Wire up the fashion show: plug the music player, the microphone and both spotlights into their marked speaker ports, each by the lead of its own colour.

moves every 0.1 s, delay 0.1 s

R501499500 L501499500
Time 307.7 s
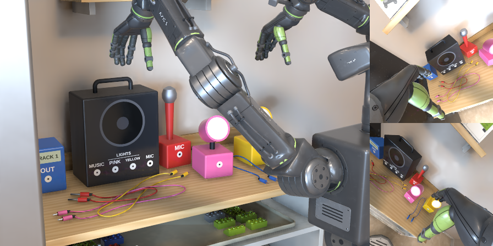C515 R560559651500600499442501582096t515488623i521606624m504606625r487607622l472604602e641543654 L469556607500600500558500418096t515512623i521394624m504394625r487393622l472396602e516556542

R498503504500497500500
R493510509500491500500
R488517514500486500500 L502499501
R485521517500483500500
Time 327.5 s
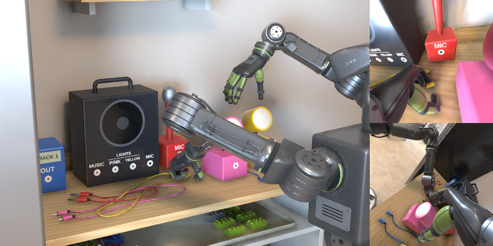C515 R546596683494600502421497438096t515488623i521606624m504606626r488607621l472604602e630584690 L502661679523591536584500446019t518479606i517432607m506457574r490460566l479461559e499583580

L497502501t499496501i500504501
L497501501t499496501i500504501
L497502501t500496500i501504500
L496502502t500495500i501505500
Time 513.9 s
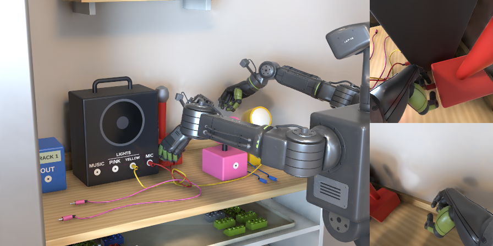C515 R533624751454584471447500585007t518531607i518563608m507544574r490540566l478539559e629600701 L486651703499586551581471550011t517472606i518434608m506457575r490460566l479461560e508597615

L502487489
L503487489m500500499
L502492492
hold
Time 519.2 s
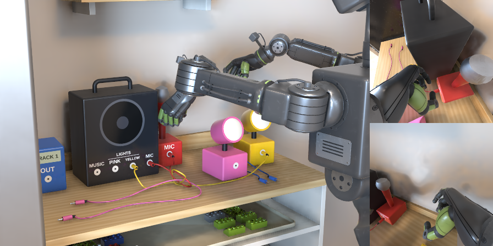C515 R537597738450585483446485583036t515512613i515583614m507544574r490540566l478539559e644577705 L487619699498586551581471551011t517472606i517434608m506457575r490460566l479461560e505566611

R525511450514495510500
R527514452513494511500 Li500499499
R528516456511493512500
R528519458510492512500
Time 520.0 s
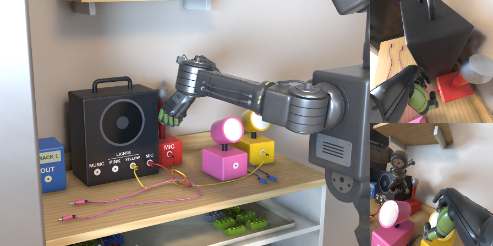C515 R561611702425566496444441558037t514511613i515583614m507544574r490540566l478539559e684600697 L487619699498586551581471550011t517472606i517434607m506457575r490460566l479461560e505567611

R522524470505484507500
R519524473504483504500
R515522477503482501500 Li499499501
R511520481503481499500
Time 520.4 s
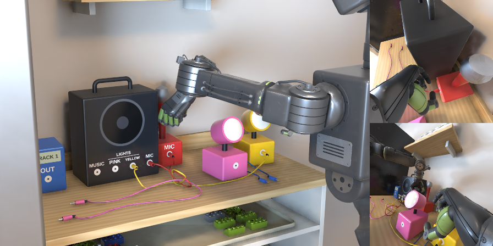C515 R570621690422560481438432539037t514511613i515583614m507544574r490540566l478539559e697607688 L487619699499586551581471550011t517472606i517434607m506457575r490460566l479461560e505567611

R506517484502482497500
R504515486502483494500
R502513487502483492500
R501513489502484490500e483477516
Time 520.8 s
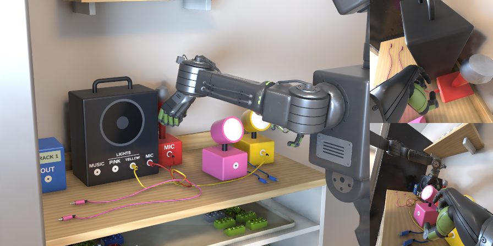C515 R574629683433565464426435519037t514511613i515583614m507544574r490540566l478539559e697599691 L487619699498586551581471550011t517472606i517434608m506457575r490460566l479461560e505567611

R499512490503485489500
R498512491503486488500
R497511492503487488500
R496510493503487487500
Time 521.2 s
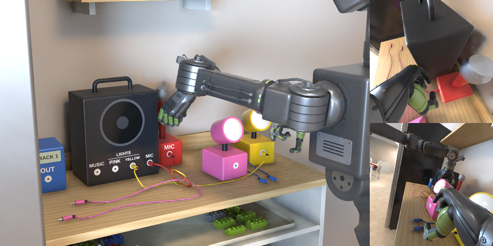C515 R574635679451575455416446501037t514511613i515583614m507544574r490540566l478539559e688590698 L487619699498586551581471551011t517472606i517434608m506457575r490460566l479461560e505566611

R495510494504488486500 Li500499499
R495509494505489486500
R495509494505489486500
R495510494505490485500
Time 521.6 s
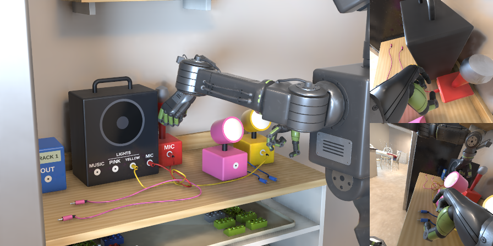C515 R573640677476585452408464483037t514511613i515583614m507544574r490540566l478539559e676581703 L487619699498586551581472551011t517472606i517435607m506457575r490460566l479461560e505566611

R494510495506491485500
R494510495507491485500
R495511496507492486500 Li499499501
R496513496506494488500
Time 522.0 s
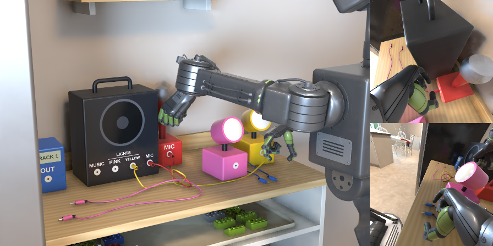C515 R572646675505591459407490465037t514511613i515583614m507544574r490540566l478539559e660572706 L487619699498586551581472551011t517472606i518435607m506457575r490460566l479461560e505566611

R496515496504497493500
R497515497502499497500
R499511498
hold
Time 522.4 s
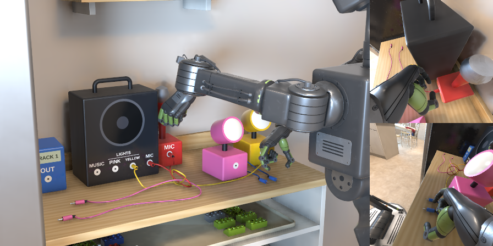C515 R571652674516592464408501461037t514511613i515583614m507544574r490540566l478539559e650570705 L487619699498586551581472551011t517472606i517435608m506457575r490460566l479461560e505566611

hold
hold
hold
R498503498
R497507498
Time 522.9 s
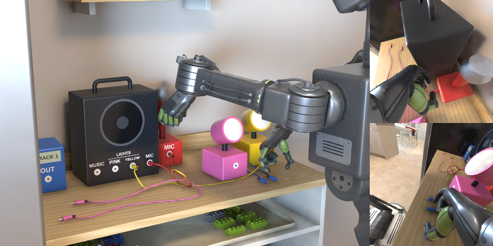C515 R571653674515592464408500461037t514511613i515583614m507544574r490540566l478539559e649570705 L487619699498586551581471551011t517472606i517435608m506457575r490460566l479461560e505566611

R496508497499499500500 Li500498499
R496508497
R497507498
R499506498
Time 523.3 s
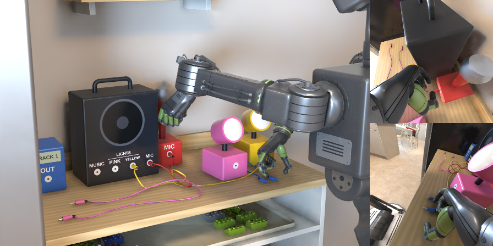C515 R569657674516592464408500460037t514511613i515583614m507544574r490540566l478539559e647574705 L487619699498586551581471551011t517472606i518434607m506457575r490460566l479461560e505566611

R500504499
R500503499 Li499498501
R499502498
R498502497
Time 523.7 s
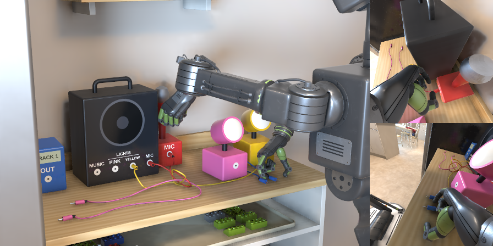C515 R569659674516592464408500460037t514511613i515583614m507544574r490540566l478539559e647575705 L487619699498586551581471551011t517472606i517434607m506457575r490460566l479461560e505566611

R495501495
R492500493
R491501492t501499500
R492501492 Li500499500
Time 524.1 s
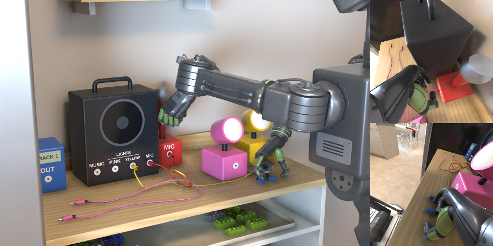C515 R567659672515592463408499460036t514511613i515581614m507544574r490540566l478539559e645576705 L487619699498586551581471550011t517472606i517434608m506456575r490460566l479461560e505566611

Ri500503501
R501501498
R507501503
R511501506i500503500
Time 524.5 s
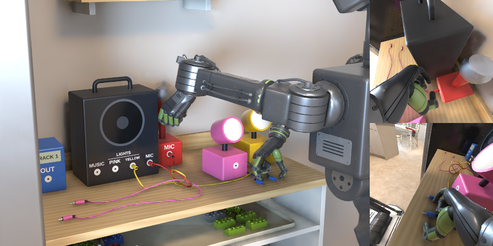C515 R566659671515592463408499460037t515511613i515583614m507544574r490540566l478539559e643576704 L487619699498586551581471550011t517472606i517434608m506456575r490460566l479461560e505566611

R508500504i500501500 Li499499500
hold
Rt499500500
Rt499500501i500499500
R501500499t500504495i501493493
R500503500t500505494
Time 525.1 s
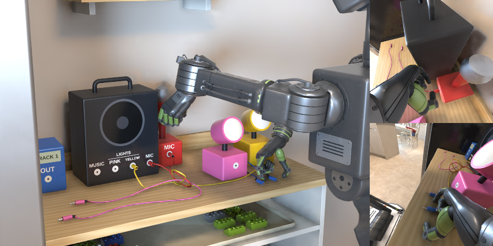C515 R568660673516592464408500460038t516511613i515585614m507544574r490540566l478539559e645576705 L487619699498586551581471550011t517472606i517434608m506457575r490460566l479461560e505566611

R498506501i500495495
R498505501t500504498i500496499
R498504501t500505499i500495500
Ri501495500
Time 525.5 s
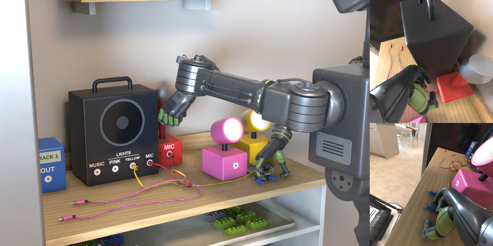C515 R568661674516592464408500460029t517516607i516577608m507544574r490540566l478539559e645577705 L487619699498586551581471550011t517472606i517434608m506457575r490460566l479461560e505566611

Rt499505500i501495501
R499502498t499504500i500495500
R498502497i500495500
R498502497t499503500i500495500
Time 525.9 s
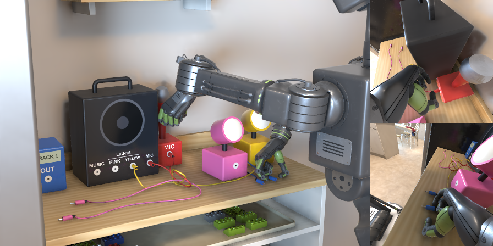C515 R567662674516592464408500460022t518520606i517570607m507544574r490540566l478539559e644578705 L487619699498586551582471550011t517472606i517434608m506457575r490460566l479461560e505566611

R498502496t499503500i501496500
R497502496t499505501i500496501
R497502496i500496501
R497502496t499505501i500496501
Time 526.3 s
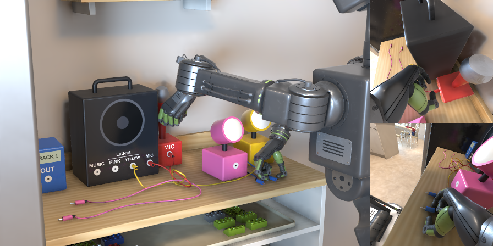C515 R566662673516592464408500460016t518523606i518564607m507544574r490540566l478539559e643577704 L487619699498586551581471550011t517472606i517434608m506457575r490460566l479461560e505566611

R497502495t499505500i500495500
Rt499505500i500495500
Rt499505500i500495500
Rt499505500i500496500
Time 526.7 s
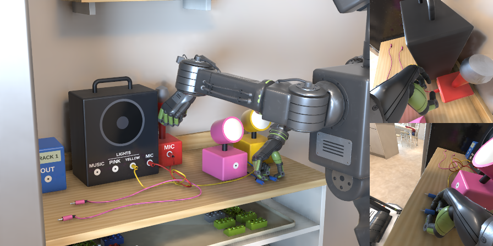C515 R565662672516592464408500460008t518528606i518558608m507544574r490540566l478539559e642577704 L487619699498586551581471550011t517472606i517434608m506457575r490460566l479461560e505566611

Rt499505500i500496500
Rt499501500i500498500
Rt500504499i501496498m500500499r500500499
Rt501509496i502491495m500500497r500500497l501500497
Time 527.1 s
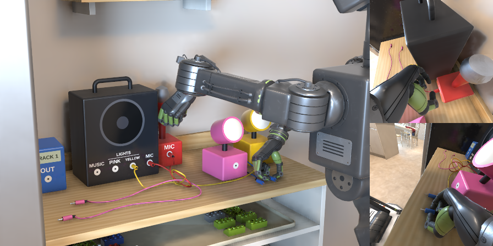C515 R565662672516592464408500460003t518532606i519555608m507544574r490540566l478539559e642578704 L487619699498586551581471550011t517472606i517434608m506457575r490460566l479461560e505566611

Rt501513494i503488492
Rm500500497r500500497
Rt500513493i502486492m500500497r500500497l500500498
Ri503487493m500500497r500500497l500500498
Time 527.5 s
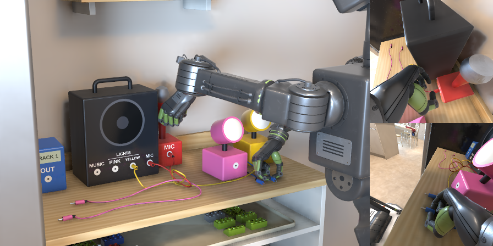C515 R565662672516592464408500460000t519534606i519555607m507544571r490540563l479539557e642578704 L487619699498586551581471550011t517472606i517434608m506457575r490460566l479461560e505566611

Rm500500497r500500497l500501498
Rt500515491i503483490m500500497r500500497l501501498
Rt502524484i506477482m500500497r500501498l500501498
Rt502526481i506475479m500500497r500501498l500501498
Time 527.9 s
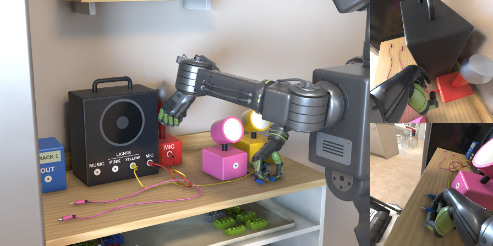C515 R565662672516592464408500460000t519534606i519555607m507544567r490540559l479540554e642578704 L487619699498586551581471550011t517472606i517434608m506457575r490460566l479461560e505566611

Rt503528480i507474478m500501498 Li500499500
R501500499m500501498r499501499l500501499
R500498498r499501499l500501499
R500495498
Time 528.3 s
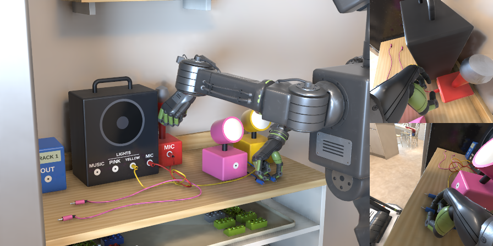C515 R565662672515592464408500460000t519535606i519555608m507545563r490541557l478541552e642578704 L487619699498586551581471550011t517472606i517434608m506457575r490460566l479461560e505566611

R500490499t502525481r500501499
R500488499t501521485i505477482m500501499r500501498l500500499
R500491499t501517489i505480486m500501498l500501498
Rt500513492i504483489r500501498
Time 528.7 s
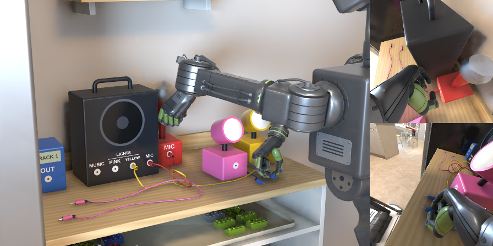C515 R565659672516592464408500460000t519535606i519555608m507545563r490542556l478542551e643575704 L487619699498586551581471551011t517472606i517435608m506457575r490460566l479461560e505566611

Rt499512493i503484491r500502499
Rm500500501r500501500l500499501
hold
hold
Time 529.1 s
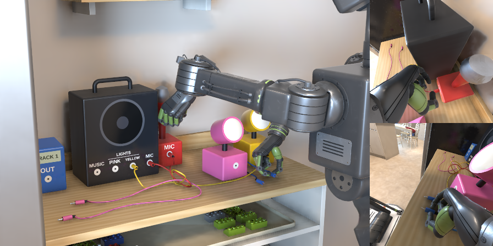C515 R565658672516592464408500460001t518534607i519554609m507546561r490543554l478543550e643575704 L487619699498586551581471551011t517472606i517435608m506457575r490460566l479461560e505566611

Rt501514492i503485490m500499501r500500501
hold
hold
R502489498501499501500 L507494496498506501500
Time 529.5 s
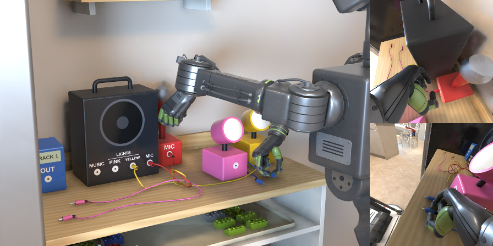C515 R565658672516592464408500460001t518534607i519554609m507545563r490543555l477542551e643575704 L487619699498586551581471551011t517472606i517435608m506457575r490460566l479461560e505566611

R505480497502497502500 L517488495496511502500
R508476498504492502500 L526481500495514503500
R509477499505486501500 L532477506494516504500i500501500
R506481501505483500500 L534475512494517504500
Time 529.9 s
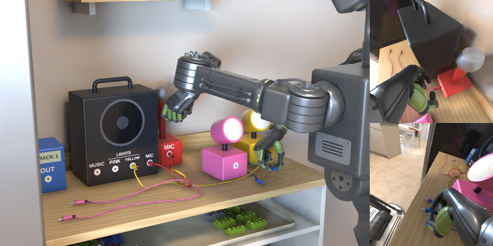C515 R567652672516593468411499455001t518534607i519554609m507545563r490543556l477542551e645570705 L493615698502588547588476540012t517472606i517433608m506456575r490460566l479461560e505563610

R503487501505483499500 L534474515493518504500
R501490500506483498500 L532474516493517504500e521484517
R500491498506482498500 L531475514494517504500e520484514
R499492497505482498500 L529477512494517504500
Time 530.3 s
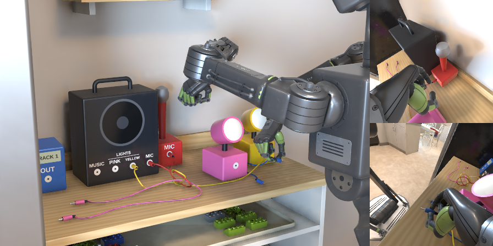C515 R569645673523595480425505434001t518534607i519554609m507545563r490543556l477542551e641565703 L507604704508593536597485518011t517472606i518434608m506456575r490460566l479461560e512557616

R499494497505483497500 L527479510494517505500
R498495496506483497500 L525481509494517505500
R497495496506483498500 L524482508494517504500
R497495496505483498500 L523483507494517504500
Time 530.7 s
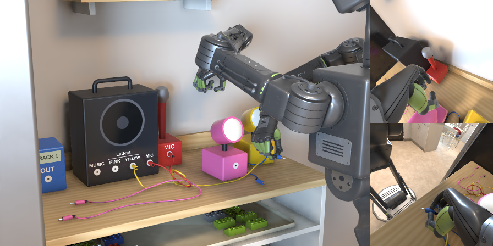C515 R568643673530595495445513417001t518534607i519554609m507545563r490543556l477542551e632563701 L519596709509596525599492493011t517472606i518434608m506456575r490460566l479461560e519552621

R497496495505483497500 L523484506494517504500
R496496495505482497500 L524483506494517504500
R496496495505482498500 L525482507494517504500
R496496495505483499500 L526481508495516504500e523491510
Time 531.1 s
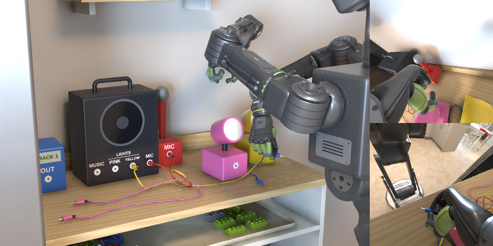C515 R567642672533594509466520408001t518534607i519554609m507545563r490543556l477542551e623561697 L528590712509599514596496471011t517472606i518434608m506456575r490460566l479461560e526548625

R497497495505483498500 L525482508496514504500e524491510
R497497496505483498500 L520485507497511503500
R497497496505483499500 L515488505497508502500
R496496497505483499500 L507493502
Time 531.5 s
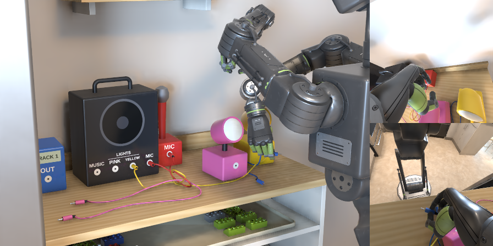C515 R565640671530592526495528404001t518534607i519554609m507545563r490543556l477542551e615560692 L539582716505600504586498449011t517472606i518434608m506456575r490460566l479461560e535545628

R497496498505482499500
R497496499505483499500 L500499498
R498496500505485499500
R499497500503491500500
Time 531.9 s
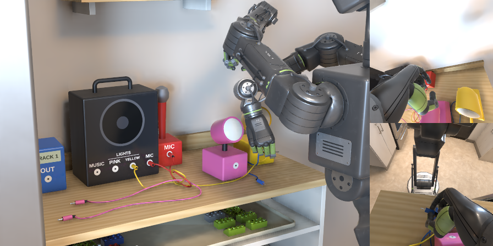C515 R563639671523589540520535409001t518534607i519554609m507545563r490543556l477542551e610558688 L541580717504600502584498446011t517472606i518434608m506456575r490460566l479461560e538544630

hold
hold
hold
hold
